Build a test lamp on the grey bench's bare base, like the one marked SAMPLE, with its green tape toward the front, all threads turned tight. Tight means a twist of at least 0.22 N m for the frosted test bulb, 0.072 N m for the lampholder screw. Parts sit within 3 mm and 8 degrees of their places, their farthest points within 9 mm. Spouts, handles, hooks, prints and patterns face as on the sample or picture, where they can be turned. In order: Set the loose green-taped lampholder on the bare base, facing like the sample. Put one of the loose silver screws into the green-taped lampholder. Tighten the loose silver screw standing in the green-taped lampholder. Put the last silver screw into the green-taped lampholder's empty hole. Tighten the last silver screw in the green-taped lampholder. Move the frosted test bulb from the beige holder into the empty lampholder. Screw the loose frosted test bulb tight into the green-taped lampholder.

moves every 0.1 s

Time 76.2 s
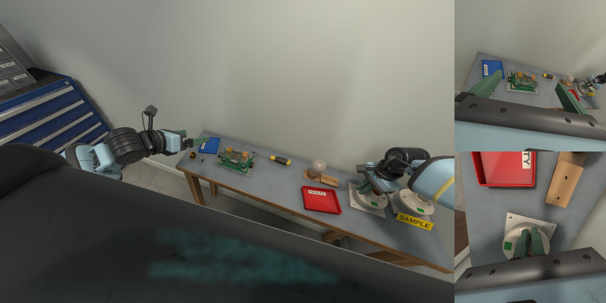C549 R639646325500600500502500600008e630566253 L472590349561544566579472445110e376591276

R501500502500558499500
R502500502500558500500
R502500502500558500500
R503500501500558499500e500498502
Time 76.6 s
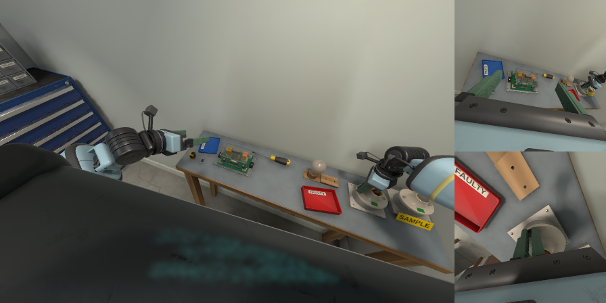C549 R639646326500600500577500564008e629566254 L472590349561544566579472445110e376591276

R503500500500557499500
R503500500500557499500
R503500499500558499500
R502500498499558499500
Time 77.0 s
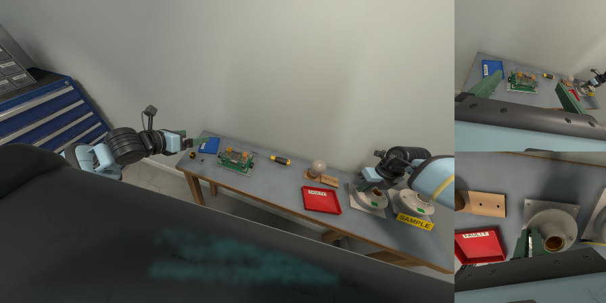C549 R640646326500600501599501484008e629566254 L472590349561544566579472445110e376591275

R502500497499554499500
R501500497499534499500
hold
R499500498499502500500
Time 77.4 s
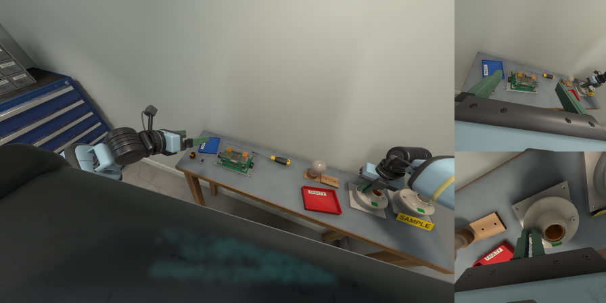C549 R641646326500600501584500446008e629566253 L472590349561544566579472445110e376591275

hold
R499499498499495500510
R498496501499475500505
R499493502499453500500
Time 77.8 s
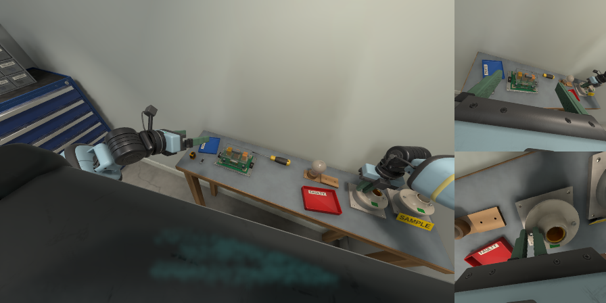C549 R640645326500600500595500467013e629566254 L472590349561544566579472445110e376591275

R497494503500442501500
R497499501500440501500
R497501500500441500500
R498502499500441500500
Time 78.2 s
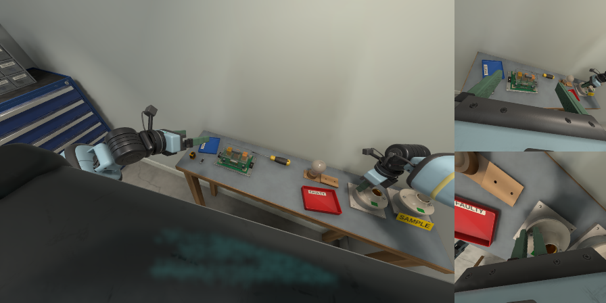C549 R639644327500600500585500552013e629566254 L472590349561544566579472445110e376591276

R499502497500440501500
R500503496500440501500
R500503497500440501500
R500503497500441501500e502497499
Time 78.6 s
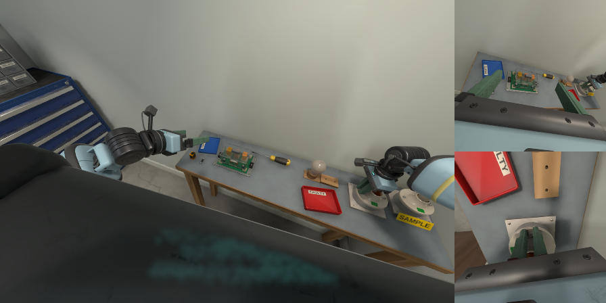C549 R639646326500600500514500599013e629566253 L472590349561544566579472445110e376591276

R500502497500441501500
R501501497500445500500
R500500499500465500500
R500500500500486500500
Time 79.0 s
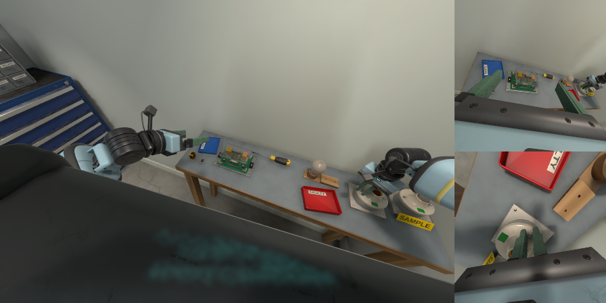C549 R639646324500600500453500588013e630565253 L472590348561544566579472445110e376591275

hold
hold
R500500500500505500487
R499500500500513500500
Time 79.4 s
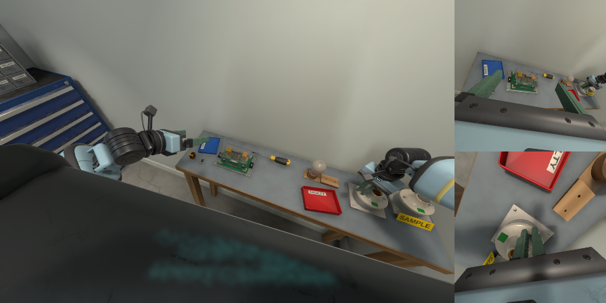C549 R639646324500600500456500590008e630565253 L472590348561544566579472445110e376591275

R499500501500530500500
R499500502500547500500
R500500502500556500500
R501500502500558499500
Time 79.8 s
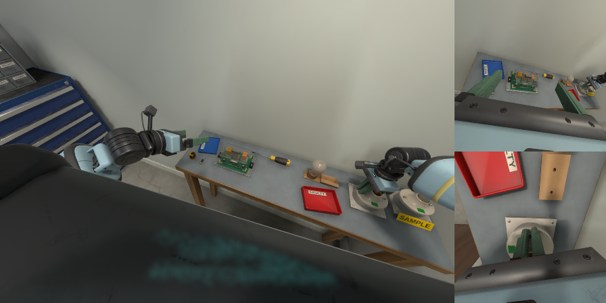C549 R639646325500600500524500597008e630565253 L472590348561544566579472445110e376591275

R501500502500558499500
R502500502500557500500
R502500501500557500500
R502500501500558499500
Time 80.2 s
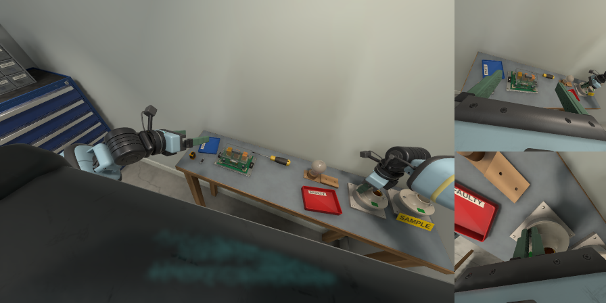C549 R639646326499600500588500547008e629566253 L472590348561544566579472445110e376591275

R502500500500558499500e500497501
R502500499500558499500
R502500498500558499500
R502500497499553499500
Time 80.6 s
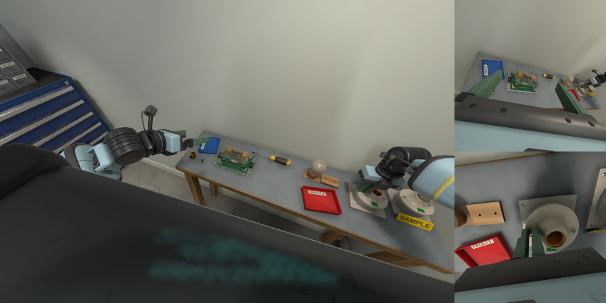C549 R640646326500600501593500464008e629566254 L472590349561544566579472445110e376591275

R501500497499534500500
hold
hold
hold
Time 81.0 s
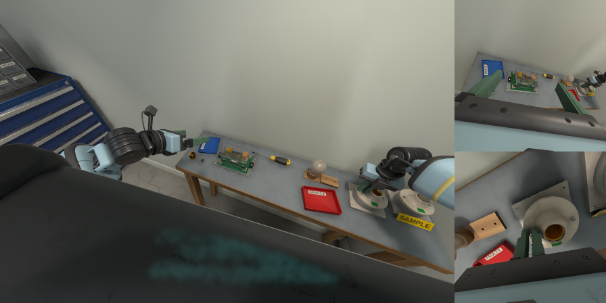C549 R640646326500600501584500446008e629566253 L472590349561544566579472445110e376591275

R498496501499476500510
R497493503500451500505
R498493503500440500500
R498498501500440500500
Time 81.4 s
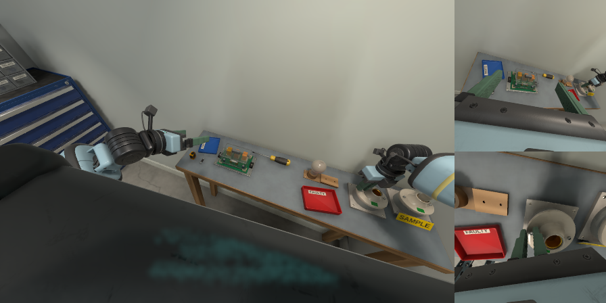C549 R639644327500600500599500511013e629565254 L472590349561544566579472445110e376591276

R497502500500440501500
R499502498500440501500
R499502497500440500500
R499503497500441500500
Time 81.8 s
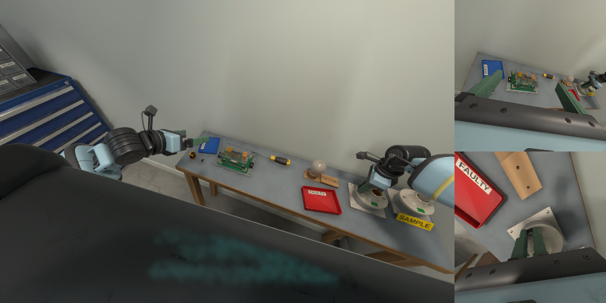C549 R639645326500600500555500584013e629565254 L472590349561544566579472445110e376591276

R499503497500441501500
R500503497500441501500
R501502497500441500500
R500501497500444500500
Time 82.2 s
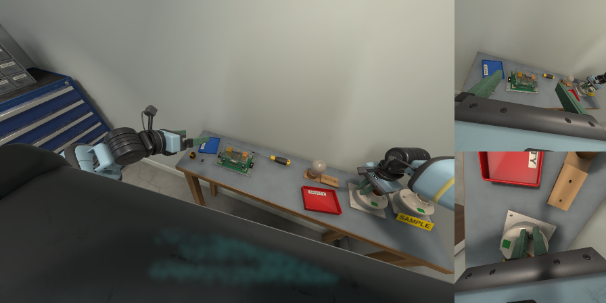C549 R639646325500600500472500596013e630566253 L472590349561544566579472445110e376591276

R500500498500464501500
hold
R500500500500498500500
hold
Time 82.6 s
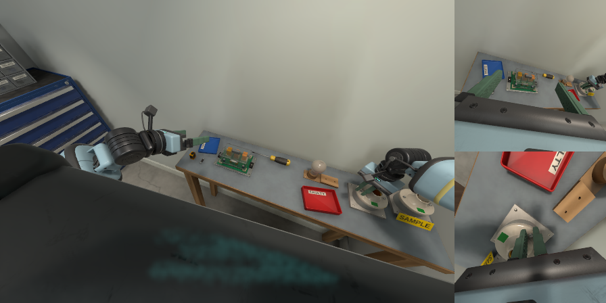C549 R639646324500600500452500588013e630566252 L472590349561544566579472445110e376591276

hold
R500500501500505500487
R500500501500512500500e500497502
R500500501500530500500
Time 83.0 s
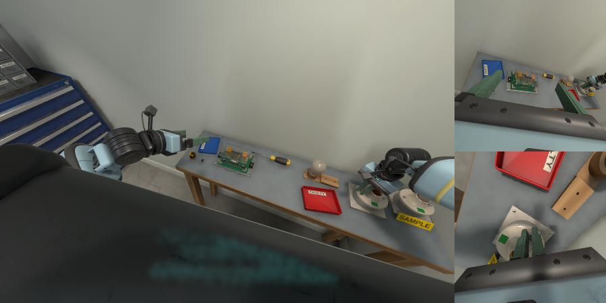C549 R639646325500600500464500593008e630565252 L472590349561544566579472445110e376591275

R500500502500547499500
R500500502500556499500
R501500502500558500500
R502500502500558500500
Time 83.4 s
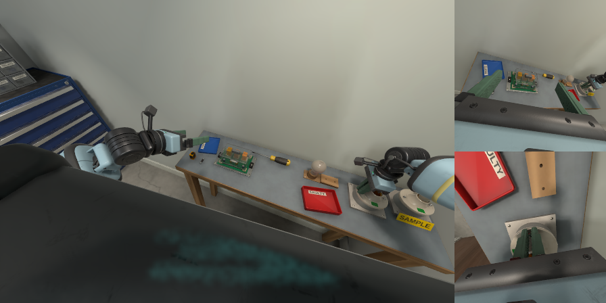C549 R639646326500600500543500590008e630566253 L472590349561544566579472445110e376591275

R502500501500557499500
R502500500500558499500
R503500500500558499500
R503500499499558500500
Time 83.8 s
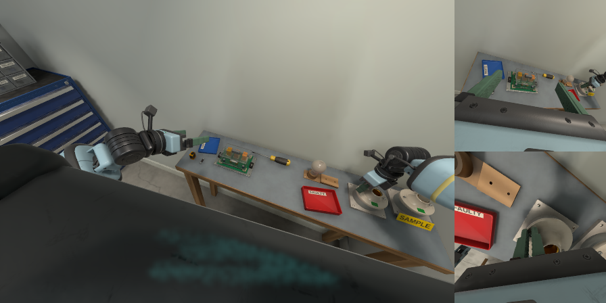C549 R639646326500600500596500527008e629566253 L472590349561544566579472445110e376591275

R502500498499558499500
R502500497499558499500e502497499
R501500496499554500500
R500500496499534500500
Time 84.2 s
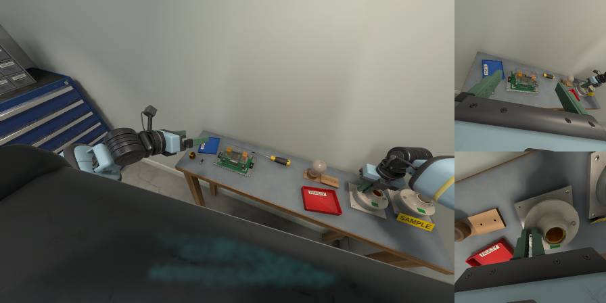C549 R640646326500600501587500450008e629566253 L472590348561544566579472445110e376591275

hold
R499500497499502500500
hold
hold
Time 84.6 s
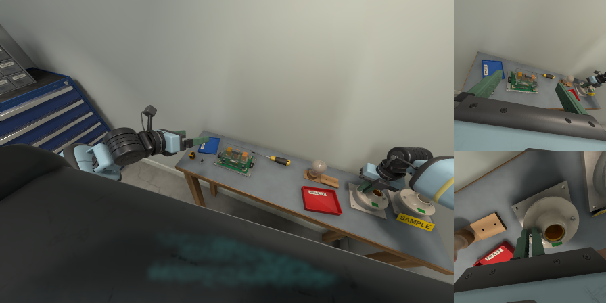C549 R640646326500600501584500446008e629566253 L472590348561544566579472445110e376591275

R498496500499475500510
R496493503499450500505
R498493503500440500500
R497498501500440501500
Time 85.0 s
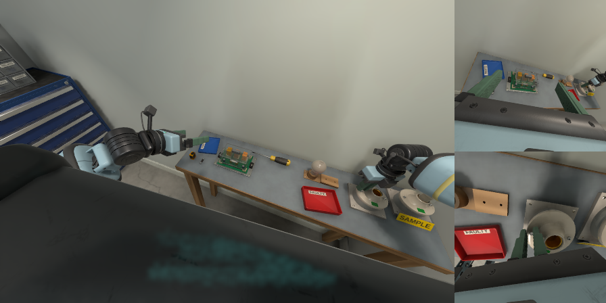C549 R639644327500600500599500510013e629565254 L472590348561544566579472445110e376591275

R498502499500440501500
R499502498500440500500
R499502497500441500500
R499503497500440500500
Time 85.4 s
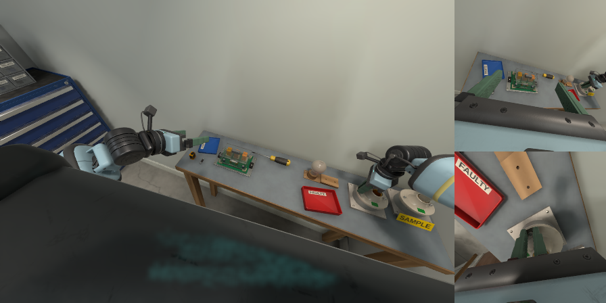C549 R639645326500600500555500583013e630565253 L472590348561544566579472445110e376591275

R499503497500441501500
R499503497500441501500
R500502497500440501500
R501501497500444500500
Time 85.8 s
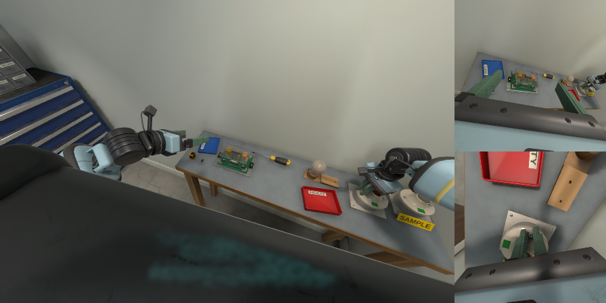C549 R639646324500600500471500596013e630566252 L472590348561544566579472445110e376591275

R501500499500465500500
R500500500500487500500
hold
hold
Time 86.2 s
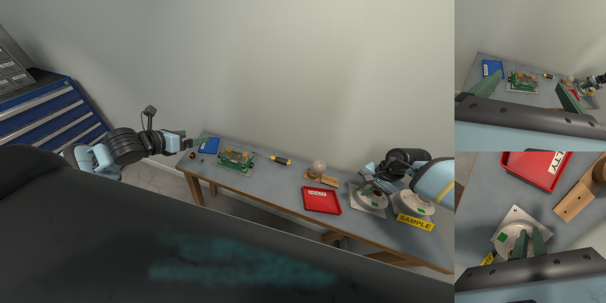C549 R639646324500600500452500588013e630565252 L472590348561544566579472445110e376591275

R500500500500505500487
R500500500500512500500e499496502
R500500501500530500500
R500500502500547499500
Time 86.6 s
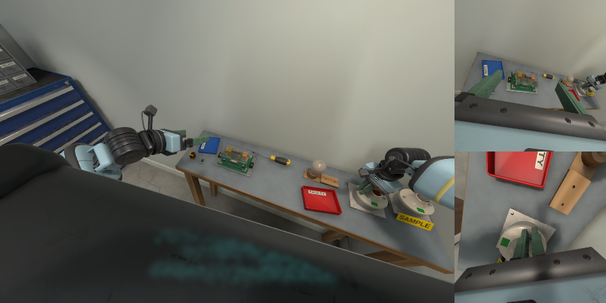C549 R639646325500600500482500598008e630565253 L472590349561544566579472445110e376591276

R500500502500556499500
R501500502500558500500
R502500502500558500500
R502500501500558499500
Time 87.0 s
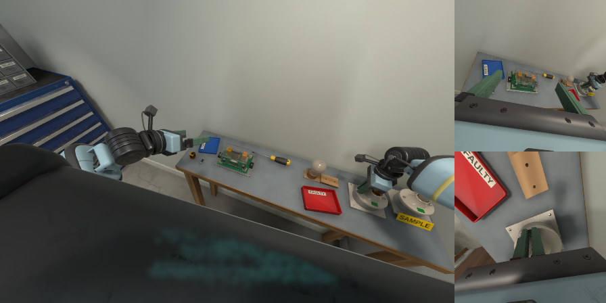C549 R639646326500600500561500579008e629566254 L472590349561544566579472445110e376591276

R503500500499558499500
R503500500499557500500
R503500499500558499500
R503500498499558499500
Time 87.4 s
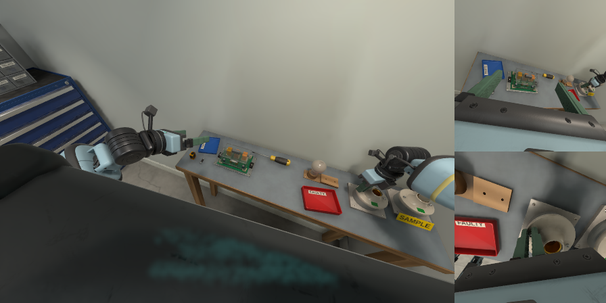C549 R640646326500600501600500506008e629566254 L472590349561544566579472445110e376591275

R502500497499558500500
R501500496499554500500
R500500496499534500500
R499500496499513500500
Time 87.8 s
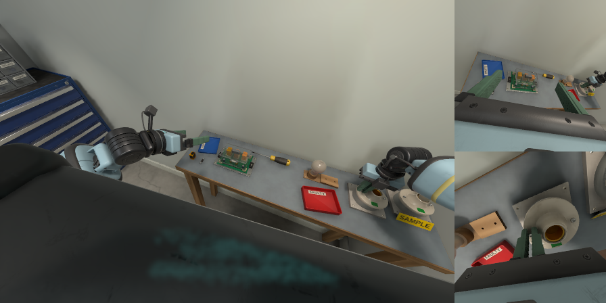C549 R640646326500600501585501447008e629567253 L472590349561544566579472445110e376591275

hold
hold
R498496500499475500510
R496493503499450500505
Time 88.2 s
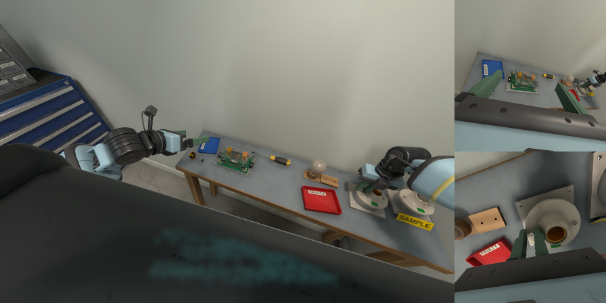C549 R639646326500600500594500467017e629567253 L472590349561544566579472445110e376591275

R498493503500440500500e500493505
R497498501500440501500
R498501499500440500500
R499502498500441500500
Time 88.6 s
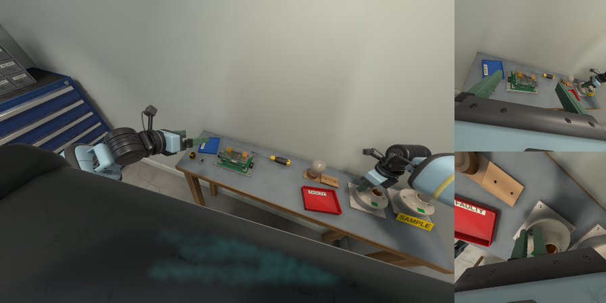C549 R639644327500600500585500552013e629565254 L472590349561544566579472445110e376591275

R499502497500441501500
R500503497500440501500
R500503497500440500500
R499503497500440500500
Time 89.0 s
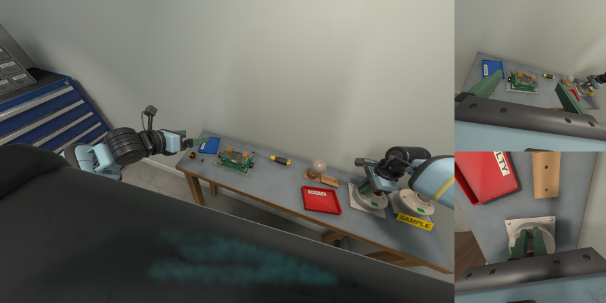C549 R639646325500600500514500599013e630565253 L472590349561544566579472445110e376591275

R500502497500441500500
R500501497500445501500
R500500498500465500500
R500500500500487500500
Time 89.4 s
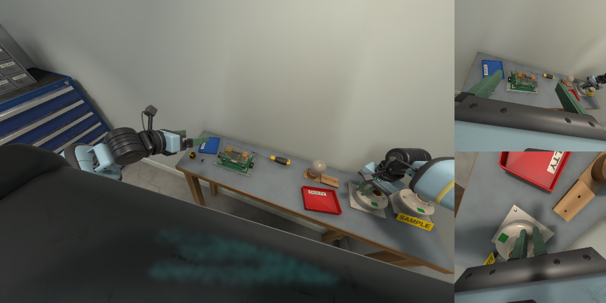C549 R639646324500600500453500588013e630565252 L472590349561544566579472445110e376591276

hold
hold
R500500500500504500487
R500500500500512500500
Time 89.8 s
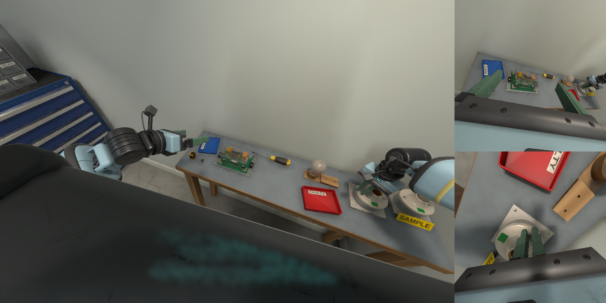C549 R639646325500600500456500590008e630565252 L472590349561544566579472445110e376591276

R500500501500530500500
R500500502500547500500
R500500502500556499500
R501500502500558499500e499498503
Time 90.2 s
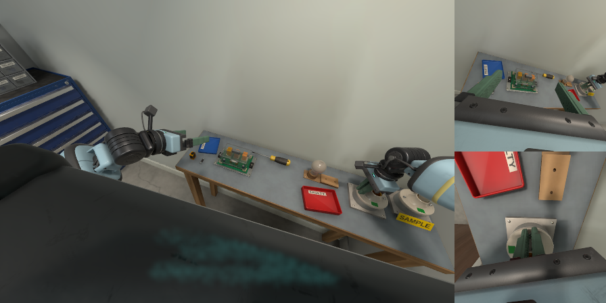C549 R639646325500600500523500597008e630566253 L472590349561544566579472445110e376591275

R502500502500558500500
R502500501500558500500
R503500501500557499500
R503500500499557499500
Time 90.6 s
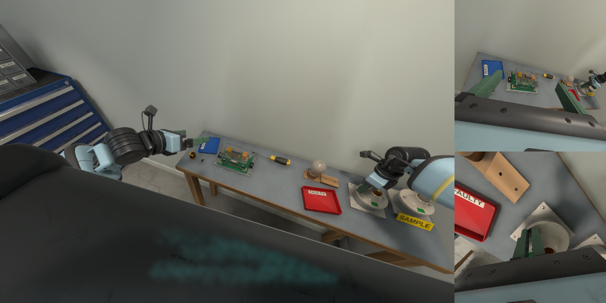C549 R639646326500600500588500547008e629566254 L472590349561544566579472445110e376591275

R503500499499558499500
R503500498500558499500
R502500497500558499500
R502500496499554500500
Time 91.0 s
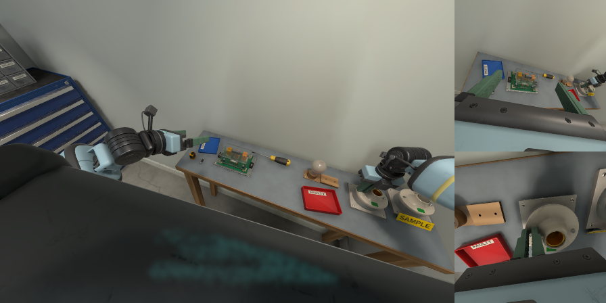C549 R640646326500600501593500464008e629566253 L472590349561544566579472445110e376591275

R501500497499534500500
R500500497
hold
R499500497499500500500
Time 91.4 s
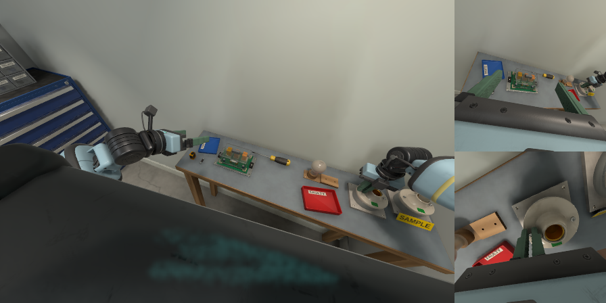C549 R640646326500600501584500446008e629567253 L472590349561544566579472445110e376591275

hold
hold
R498496500499475500510
R497493503499450500505
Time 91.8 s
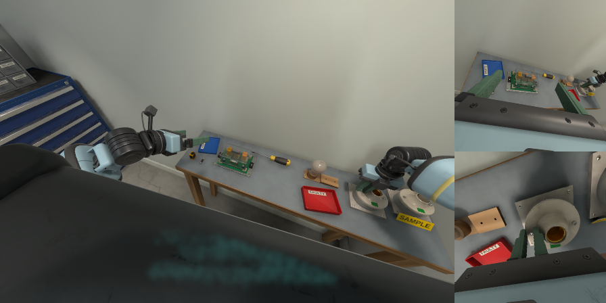C549 R639645326500600500594500467018e629567253 L472590349561544566579472445110e376591275

R498493504500440500500
R498498502500440501500
R498502499500440501500e501496501
R499502498500440500500
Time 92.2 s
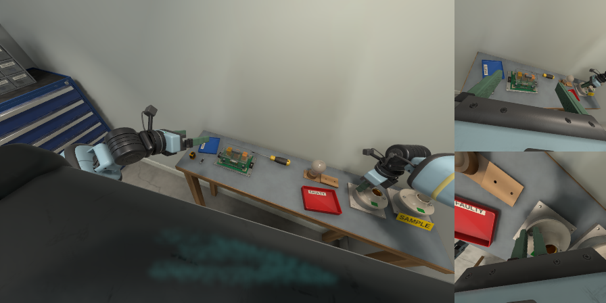C549 R639645327500600500585500552013e629565254 L472590349561544566579472445110e376591275

R499501498500441500500
R499502497500440500500
R500503496500440501500
R500503496500441501500
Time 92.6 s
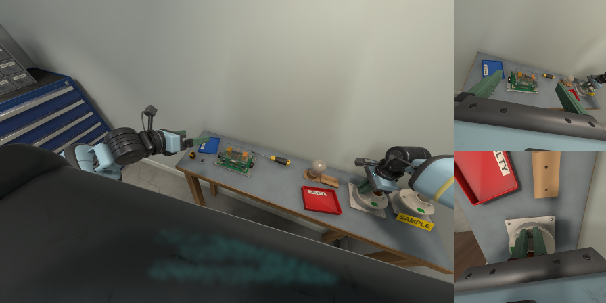C549 R639646325500600500515500599013e630565253 L472590349561544566579472445110e376591276

R500502497500441500500
R500501498500444500500
R500501499500464500500
hold
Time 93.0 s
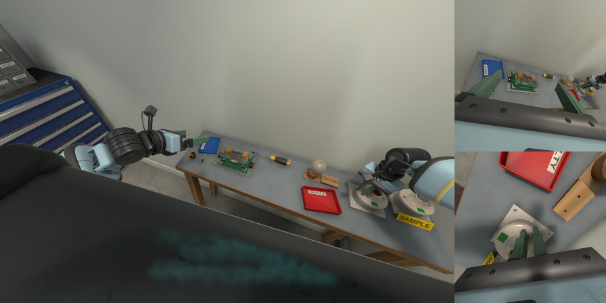C549 R639646325500600500452500588013e630565252 L472590349561544566579472445110e376591276

hold
hold
R500500500500505500487
R500500500500512500500
